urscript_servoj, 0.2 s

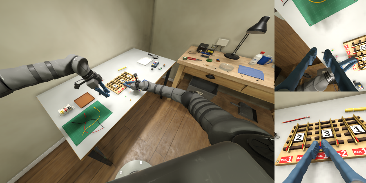R joints 56 28 -77 62 -78 8 -43, 779 -84 32, 72 59 -37, 63 -77 0, 6. L joints 96 34 -101 93 -96 77 -57, 560 70 164, 0 -35 -94, 100 -1 0, 19. Camera 98 -21 627, 67 -18 -72, -26 -97 0
servoj([0.9795, 0.4853, -1.3372, 1.0838, -1.3547, 0.1441, -0.7544]) # right
rq_move(242) # right
servoj([1.6673, 0.5930, -1.7577, 1.6246, -1.6760, 1.3419, -0.9924]) # left
rq_move(215) # left

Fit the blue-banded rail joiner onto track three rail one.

servoj([0.9802, 0.4889, -1.3401, 1.0878, -1.3552, 0.1441, -0.7509]) # right
rq_move(207) # right
